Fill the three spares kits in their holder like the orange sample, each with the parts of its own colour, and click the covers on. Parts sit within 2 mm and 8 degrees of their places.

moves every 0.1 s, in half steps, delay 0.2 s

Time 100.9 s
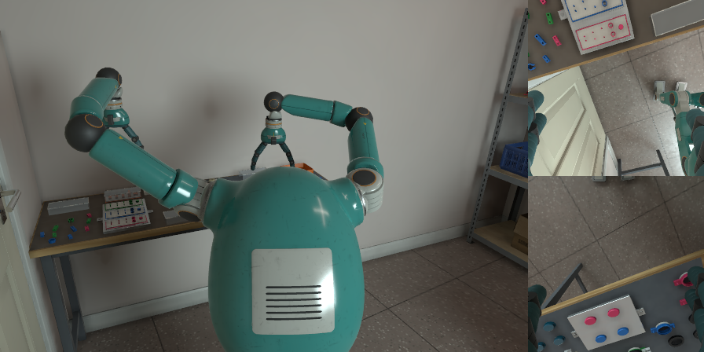C523 R512627569500600500400500497126t500425646i512574647m488574647e584581558 L383606541500600499600500502126t500575645i512426647m488426647e392569470

hold
R500494500e498506504 L500496500
R500482500e496510508 L499482498e494492499
R502468499e493504508 L500468497e490482497
R500456497502500499500e491492504 L500456497503500500500e490472497
R499444498503500500500e488482501 L500444497e491468502
R500448500e492476499 L499450498e490468503
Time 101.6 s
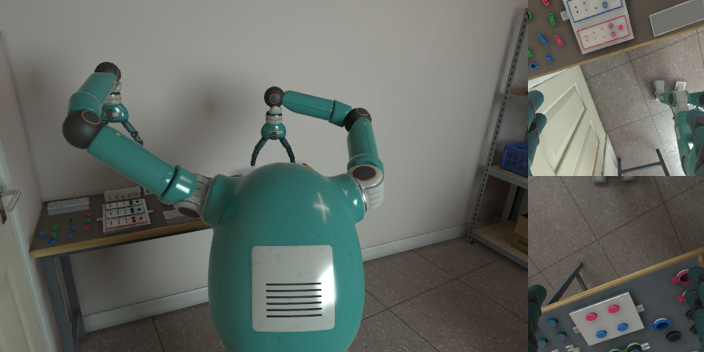C523 R512622569500600500400500497126t500425646i512574647m488574647e584582559 L383601541500600500600500503126t500575645i512426647m488426647e391567470

R502454499e494470495 L500456500e490466503
R500458500e494468492 L502456499e490466500
R499460498502500499500e494468489 L502458499502500499500e489468498
R499458498e495464486 L499456498e487470500
R500456497e495464484 L499456498501500502500e485472504
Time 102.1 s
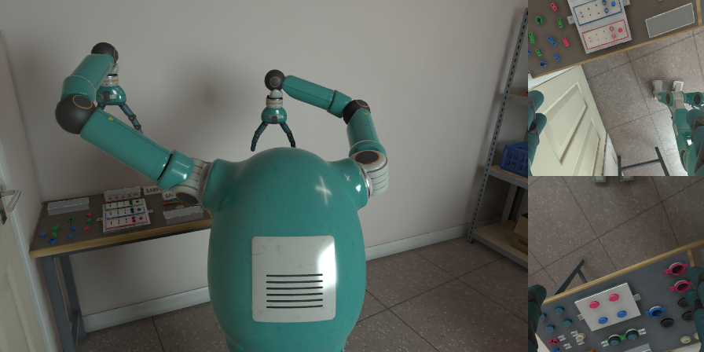C523 R512608569500600501400500497126t500425646i512574647m488574647e582575558 L383587540500600501600500502126t500575645i512426647m488426647e388558471

R502458499e495466484 L500458500e480480510
R501462502e494470479 L504450502504502499500e474498519
R500472503e493476478 L506444505509502498500e491472502
R500486503497500500500e493484475 L496486505497498500500e521424481
R500502503496500501500e493504488 L496522508488498501500
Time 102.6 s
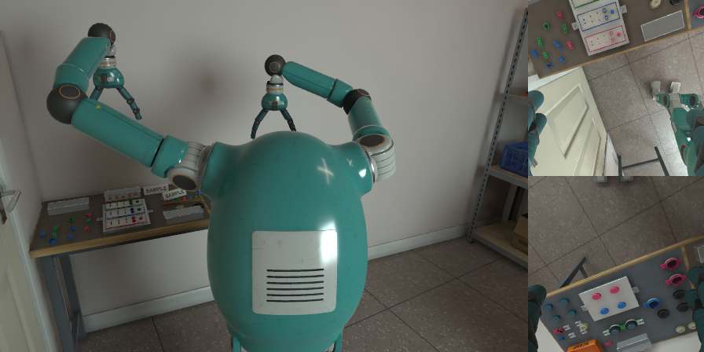C523 R512596569500600502400500497126t500425646i512574647m488574647e580566554 L384573540500600504600500501126t500575645i512426647m488426647e383552473

R501512504e496516501 L497536512487498500500
L497520510
hold
hold
E473500
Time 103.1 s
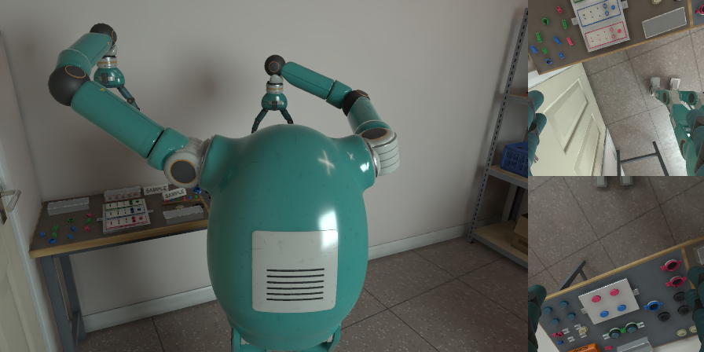C523 R512597570500600499400500497126t500425646i512574647m488574647e579566551 L383575542500600499600500503126t500575645i512426647m488426647e387541471

hold
hold
hold
hold
hold
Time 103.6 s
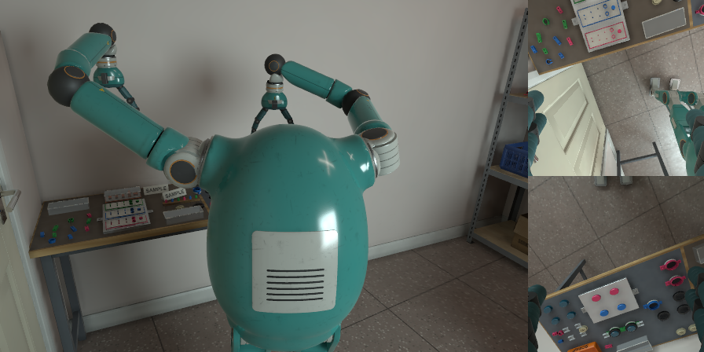C523 R512596569500600500400500497126t500425646i512574647m488574647e579565551 L383575541500600499600500503126t500575645i512426647m488426647e387541471

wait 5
R500500500
hold
hold
hold
R513502493e516492496 L499514501t500497500i500503500m500503500e496502496
R527508488e539484492 L496534501t500489500i500511500m500511500e493506490
R548516481e561478487 L494556500500498500500t500488500i500512500m500512500e492508483
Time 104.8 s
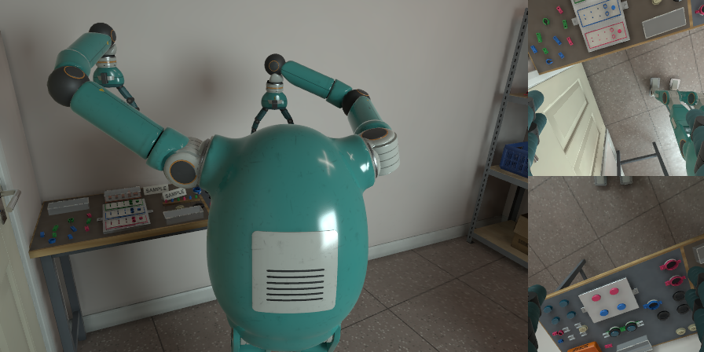C523 R512596569500600500400500497126t500425646i512574647m488574647e579565551 L383575541500600499600500503126t500575645i512426647m488426647e387541471

R565522473e580476481 L492576497t500489500i500511500m500511500e491512481
R578524469e592468470 L490590498501496501500t500492500i500511500m500511500e495508480
R585528465e595474462 L487600498501494501500t500494500i500511500m500511500e499500484
R588530463e592496461 L486606497500494500500t500495500i500511500m500511500e500498492
R586528464e588510460 L486604497500494500500t500495500i500511500m500511500
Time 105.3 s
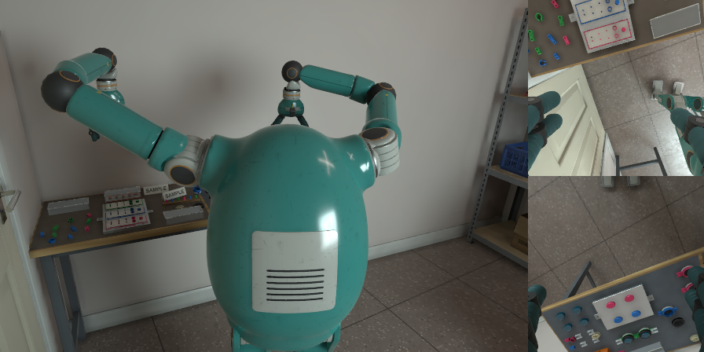C523 R529602563500600500400500497126t500425646i512574647m488574647e597559546 L380595541500600499600500505099t500559646i512443647m488443647e385544467

R588532463 L486608499500494500500t500493499i500511495m500511495
R586528464 L486604499501494501500t500492499i500511491m500511491
R588528466 L486604497501494501500t500491500i500513485m500513485
R588530466 L486604497500492500500t500491496i500511488m500511488
R588530463 L487606498501492499500t500491493i500511492m500511492
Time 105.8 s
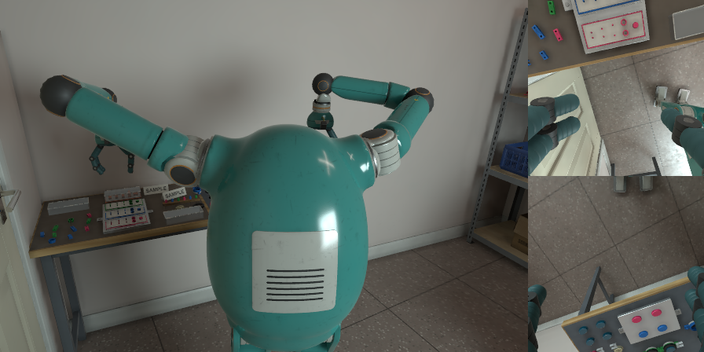C523 R553610552500600500400500497126t500425646i512574647m488574647e622561534 L377624539500600499599500511071t500550645i512461641m488461641e383546467

R586530464 L487606498503494500500t500491490i500510497m500510497
R586530464 L486604497501494501500t500488487i500511499m500511499
R586528464 L487602498t500490491i500505500m500505500
R586528464 L489588500500496500500t500492494i500505500m500505500
R588530466 L492570500t500494498
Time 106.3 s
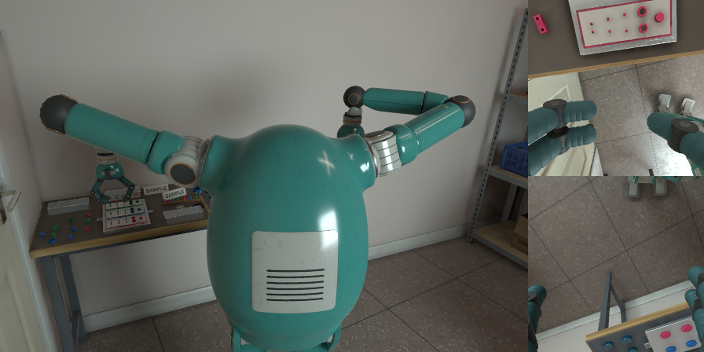C523 R577619542500600500400500497126t500425646i512574647m488574647e642563511 L373653538500600500598500517038t500533633i512478631m488478631e378558472

R589530464 L496548498501498501500t500495500
R588530463 L497532497t500493500
R588528463500500497500 L499514499t500496499i500501499m500501499
R586530464 Lt500491496i500506497m500506497
R575526469 Lt500499500i500501500m500501500
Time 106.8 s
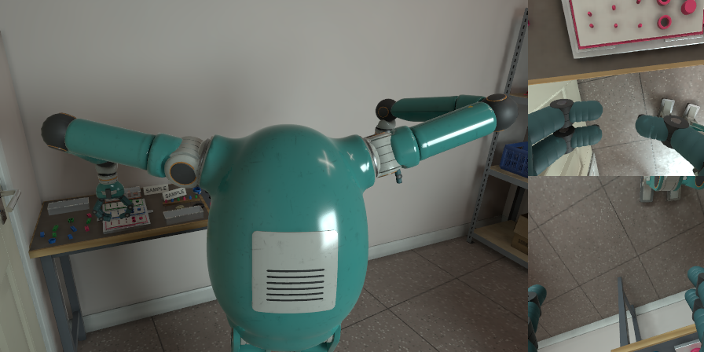C523 R601627532500600499400500497126t500425646i512574647m488574647e650557480 L371668538500600500598500519025t500524630i512481630m488481630e375570475

R559520476 Lt500494498i500505498m500505498
R542512483 Lt500501502i500497502m500497502
R526508490
R513504496 L499500501
R504502499
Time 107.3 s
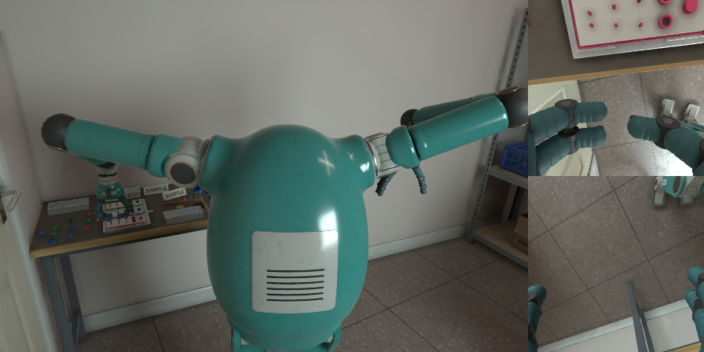C523 R617632525500600500400500497126t500425646i512574647m488574647e647549462 L371668538500600500598500519017t500518628i512484630m488484630e375570475

hold
hold
hold
B506500503
B515500510
L501502504 B526501517
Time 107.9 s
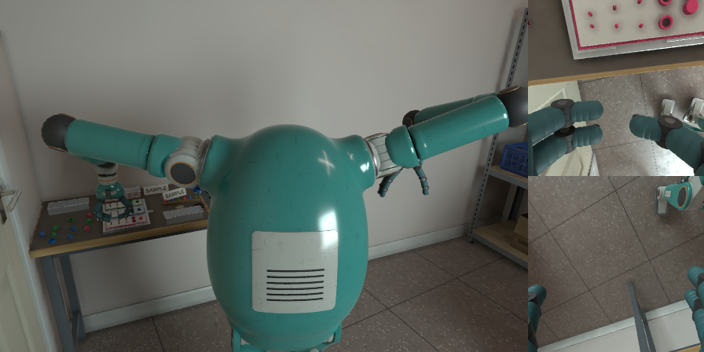C523 R618633525501600500400501497126t500425646i512574647m488574647e647549461 L371668538500600500598500519021t500520629i512481631m488481631e375570475

B537501522
B546501527
B554502533
R500500503 B559503537
B563503539
